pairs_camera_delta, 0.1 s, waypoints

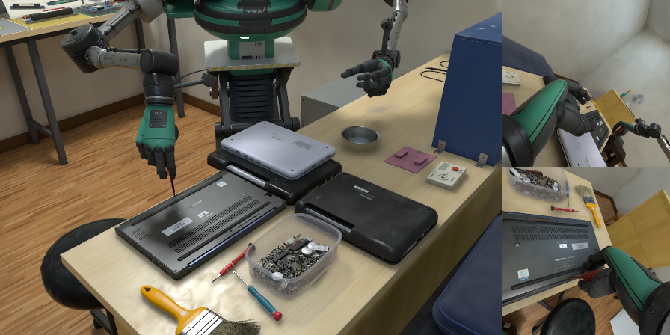R -176 4 967, -2 78 63, 1 63 -78, 9, tips 16 33 124, 24 58 125, 6 56 125, -10 43 56, -22 42 51. L 248 -216 1085, -89 27 -38, -46 -42 78, 42, tips 15 -18 124, 23 -75 126, 6 -75 125, -10 -40 66, -21 -39 60. Base. Camera 584, -2 -86 -51

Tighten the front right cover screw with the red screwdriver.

R: position x=-1 y=+5 z=+5 rotation rx=+0.6 ry=+1.0 rz=+0.6 grip=-8 thumb thumb_x=+3 thumb_y=+20 thumb_z=-7 index index_x=-2 index_y=-11 index_z=-4 middle middle_x=+0 middle_y=-4 middle_z=-2 ring ring_x=+0 ring_y=+0 ring_z=+0 little little_x=+0 little_y=+0 little_z=+0 | L: position x=-1 y=+1 z=-1 rotation rx=+0.1 ry=+0.0 rz=+0.0 grip=+1 thumb thumb_x=+0 thumb_y=+0 thumb_z=+0 index index_x=+0 index_y=+0 index_z=+0 middle middle_x=+0 middle_y=+0 middle_z=+0 ring ring_x=+0 ring_y=+0 ring_z=+0 little little_x=+0 little_y=+0 little_z=+0 | base forward=+0 left=+0 turn_left=+0.0
